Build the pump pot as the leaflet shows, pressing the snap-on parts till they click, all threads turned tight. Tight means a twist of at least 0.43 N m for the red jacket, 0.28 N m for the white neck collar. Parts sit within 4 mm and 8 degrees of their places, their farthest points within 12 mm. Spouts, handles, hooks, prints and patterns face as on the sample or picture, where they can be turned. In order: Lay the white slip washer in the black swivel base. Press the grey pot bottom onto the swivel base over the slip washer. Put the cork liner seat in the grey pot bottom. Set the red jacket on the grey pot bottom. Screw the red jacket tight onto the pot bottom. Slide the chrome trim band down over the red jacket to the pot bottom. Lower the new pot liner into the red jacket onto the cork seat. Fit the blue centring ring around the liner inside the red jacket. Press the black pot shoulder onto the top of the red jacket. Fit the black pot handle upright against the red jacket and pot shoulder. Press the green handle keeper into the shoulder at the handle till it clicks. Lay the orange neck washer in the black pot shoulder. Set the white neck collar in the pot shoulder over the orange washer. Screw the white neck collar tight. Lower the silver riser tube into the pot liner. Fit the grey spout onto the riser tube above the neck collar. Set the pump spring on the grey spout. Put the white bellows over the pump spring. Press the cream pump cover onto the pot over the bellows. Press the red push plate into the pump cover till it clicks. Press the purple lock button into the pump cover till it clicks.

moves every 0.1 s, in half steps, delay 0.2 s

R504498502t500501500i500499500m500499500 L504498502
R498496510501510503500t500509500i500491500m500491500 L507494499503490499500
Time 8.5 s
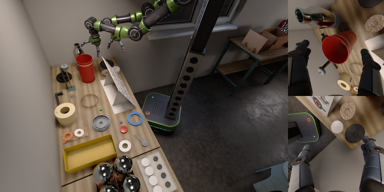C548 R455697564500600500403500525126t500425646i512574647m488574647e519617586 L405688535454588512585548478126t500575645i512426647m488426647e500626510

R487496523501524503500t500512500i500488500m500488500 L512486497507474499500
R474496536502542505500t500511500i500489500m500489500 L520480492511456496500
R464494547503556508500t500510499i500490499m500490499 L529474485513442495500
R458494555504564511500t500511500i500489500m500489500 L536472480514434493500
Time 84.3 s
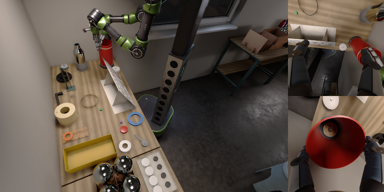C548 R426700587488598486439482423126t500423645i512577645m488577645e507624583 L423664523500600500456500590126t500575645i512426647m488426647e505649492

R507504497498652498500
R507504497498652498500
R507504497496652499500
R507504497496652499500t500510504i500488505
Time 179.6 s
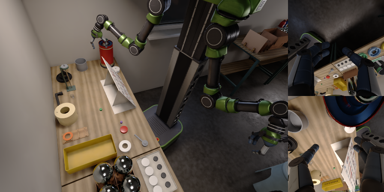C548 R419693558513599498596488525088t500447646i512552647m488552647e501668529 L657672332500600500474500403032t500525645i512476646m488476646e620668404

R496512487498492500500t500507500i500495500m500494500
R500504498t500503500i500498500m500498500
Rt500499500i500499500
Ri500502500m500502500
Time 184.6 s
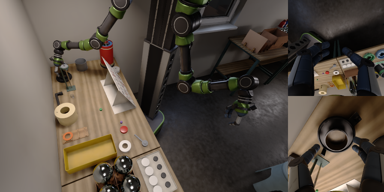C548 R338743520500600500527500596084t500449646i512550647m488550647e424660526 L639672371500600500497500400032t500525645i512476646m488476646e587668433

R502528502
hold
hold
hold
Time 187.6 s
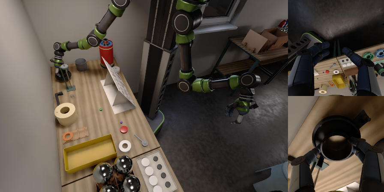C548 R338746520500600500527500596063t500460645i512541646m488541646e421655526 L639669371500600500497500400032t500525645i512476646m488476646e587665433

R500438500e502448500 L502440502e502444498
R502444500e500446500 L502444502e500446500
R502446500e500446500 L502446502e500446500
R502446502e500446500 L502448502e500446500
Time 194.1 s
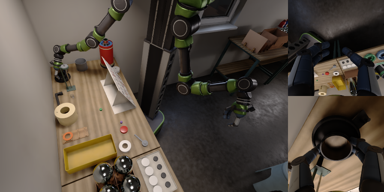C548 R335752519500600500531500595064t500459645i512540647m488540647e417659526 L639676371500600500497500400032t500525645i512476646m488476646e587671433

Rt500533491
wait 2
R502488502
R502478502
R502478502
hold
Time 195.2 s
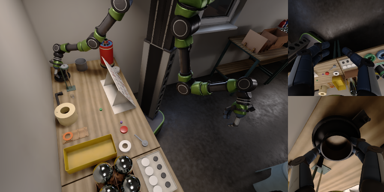C548 R335749520500600500531500595063t500460645i512540647m488540647e419660526 L639676371500600500497500400032t500525645i512476646m488476646e587671433

R502482502e500484500 L502486502e498484502
R502466502e500468500 L502470502e498468502
R502448502e502454498 L502452502e500452500
R502436500e506452498 L502438502e504446496
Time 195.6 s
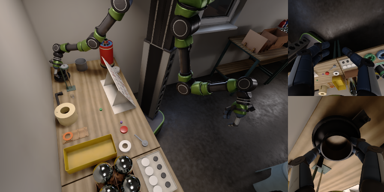C548 R335749519500600500531500595063t500460645i512540647m488540647e420660526 L639675371500600500497500400032t500525645i512476646m488476646e587671433

R502436500e506450498 L502436502e504444496
R502440500e504448498 L502442500e502444498
R502442500e502446498 L502444500e500446500
R500444502e500446500 L502446500e500446500
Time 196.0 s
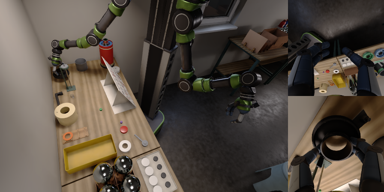C548 R335739520500600500531500595063t500460645i512540647m488540647e420652526 L639666372500600500497500400032t500525645i512476646m488476646e588663433

R500444502e500446500 L502446502e500446500
R502446502e500446500 L502448502e500446500
R502444502e500446500 L502446502e500446500
R502452500e498444500 L502454502e496448504
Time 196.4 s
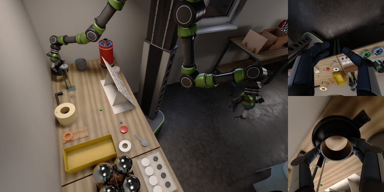C548 R335730520500600500531500595063t500460645i512540647m488540647e420644526 L639657371500600500497500400032t500525645i512476646m488476646e588654432

R502464500e492448499 L502466502e494456506
hold
hold
hold
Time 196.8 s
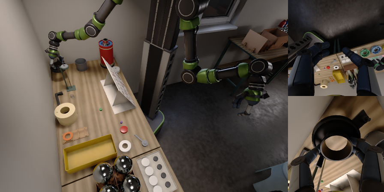C548 R335723520500600500531500595063t500460645i512540647m488540647e420635526 L639649371500600500497500400032t500525645i512476646m488476646e588645433

R500496502
hold
hold
R511496513502484500500
R524496526502466502500
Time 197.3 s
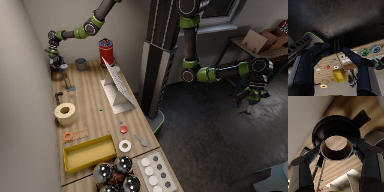C548 R335722520500600500531500595063t500460645i512540647m488540647e419633526 L639648371500600500497500400032t500525645i512476646m488476646e587644433

R535496541504446502500
R543498549502434502500
R546498553502428500500
R548496553502426500500
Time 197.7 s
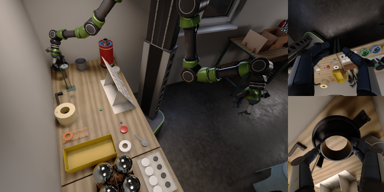C548 R339722524499600501511499599063t500460645i512540647m488540647e420633527 L639648371500600500497500400032t500525645i512476646m488476646e587644433

R548496555504424500500 L502500500
R548498555504424502500
R546498557504424502500
R544500557504424502500
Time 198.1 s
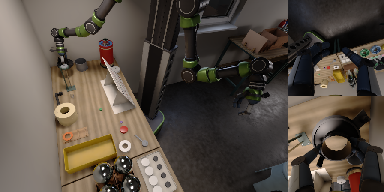C548 R346722533497600502469497595063t500460645i512540647m488540647e420633531 L639648371500600500497500400032t500525645i512476646m488476646e587644433

R542500559506424502500
R542500559508426503500
R540500559508426503500
R538500557508424503500
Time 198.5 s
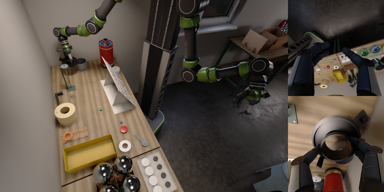C548 R352722541495600503436494577063t500460645i512540647m488540647e421633533 L639648371500600500497500400032t500525645i512476646m488476646e587644433

R538500559508424505500
R540498557508424505500
R540494557508424505500
R544488553508424503500
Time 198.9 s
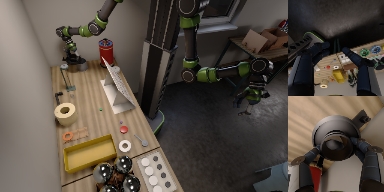C548 R359722552490599504408489538063t500460645i512540647m488540647e425636533 L639648371500600500497500400032t500525645i512476646m488476646e587644433

R549476551510426503500
R555464550510426501500
R559448546510424499500
R565432545510424497500
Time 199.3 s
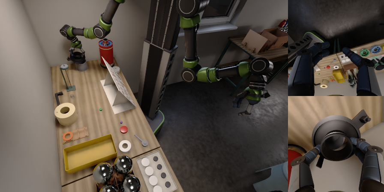C548 R366720560486599503401486496063t500460645i512540647m488540647e434640532 L639648371500600500497500400032t500525645i512476646m488476646e587644433

R571412541510428495500
R575396539510432495500
R576386535510438495500
R576380535510446495500
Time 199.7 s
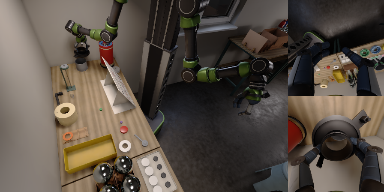C548 R377709568486599503412489455063t500460645i512540647m488540647e447646529 L639648371500600500497500400032t500525645i512476646m488476646e587644433

R580382536511456493500
R584386536509464493500
R591396540507472490500
R599408543505480490500
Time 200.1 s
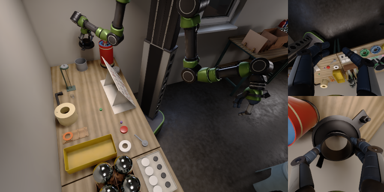C548 R389689574488599505429495430063t500460645i512540647m488540647e460649525 L639648371500600500497500400032t500525645i512476646m488476646e587644433

R611428546501488488500
R621452547497496488500
R619480544495504488500
R611504542493510487500
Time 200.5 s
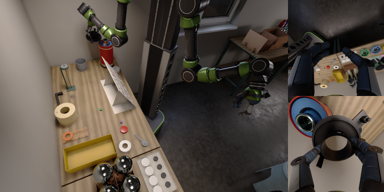C548 R406675580493600505437500422063t500460645i512540647m488540647e467650522 L639648371500600500497500400032t500525645i512476646m488476646e587644433

R590522532493512489500
R567528523494512494500
R537524513
R518514505498504498500
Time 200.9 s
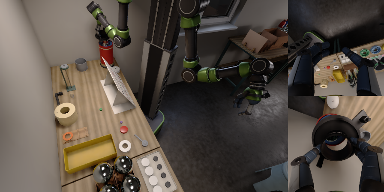C548 R422675586498600502434500425063t500460645i512540647m488540647e472650520 L640648371500600500497500400032t500525645i512476646m488476646e587644433

hold
hold
R500500502
hold
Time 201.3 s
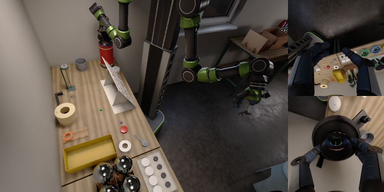C548 R427678587500600500432500427063t500460645i512540647m488540647e474650518 L639648371500600500497500400032t500525645i512476646m488476646e587644433

hold
hold
R498500502
Rt500532492i500471493m500471493
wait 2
R498522504498500502500
R498544506
R498558506
R500558504
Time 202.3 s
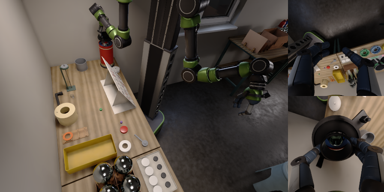C548 R427678588500600500432500427063t500460645i512540646m488540647e474650518 L639648371500600500497500400032t500525645i512476646m488476646e587644433

R500540502
hold
hold
hold
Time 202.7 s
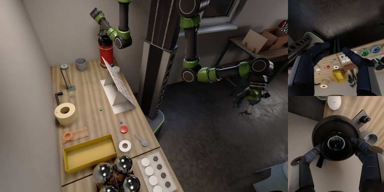C548 R427688588499600499432499427063t500460645i512540646m488540647e475650517 L639648371500600500497500400032t500525645i512476646m488476646e587644433

hold
R500502502
R498506502
R498510500
R498512500
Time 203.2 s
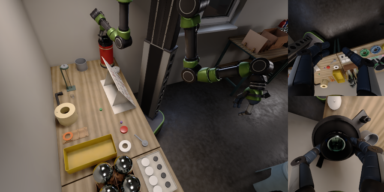C548 R427688588499600500432499427063t500460645i512540646m488540647e475650517 L639648371500600500497500400032t500525645i512476646m488476646e587644433

R500514500
R500514500
R500512502
R500506502
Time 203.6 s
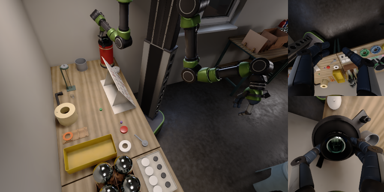C548 R427690588499600500432499427063t500460645i512540646m488540647e475650517 L639648371500600500497500400032t500525645i512476646m488476646e587644433

hold
hold
R500506502
R500510502t500537489i500468491m500468491
Rt500538489i500467491m500467491
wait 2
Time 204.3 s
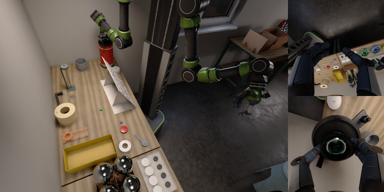C548 R427691588499600500432499427063t500460645i512540646m488540646e476650516 L640648371500600500497500400032t500525645i512476646m488476646e587644433

hold
R498514500
R498518500
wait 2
Rt500539487i500468493m500468493
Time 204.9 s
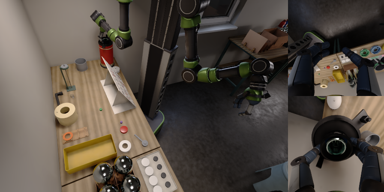C548 R427692588499600500432499427063t500460645i512540646m488540646e476650516 L640649371500600500497500400032t500525645i512476646m488476646e587644433

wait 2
R500522500
R500524500
R500526500
hold
